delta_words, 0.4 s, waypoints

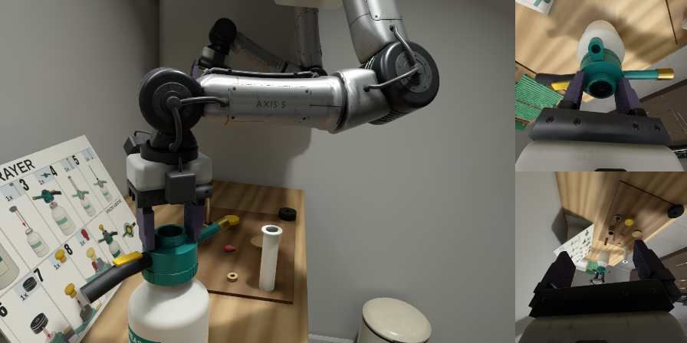R -142 75 1113, -16 91 -39, 92 28 29, 94. L -99 221 431, 1 100 0, 85 -1 53, 51. Base. Camera 450, 2 29 96, 100 -8 0

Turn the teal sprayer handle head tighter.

R right 0 L right 0 tipaway 0 close 19 B500500500
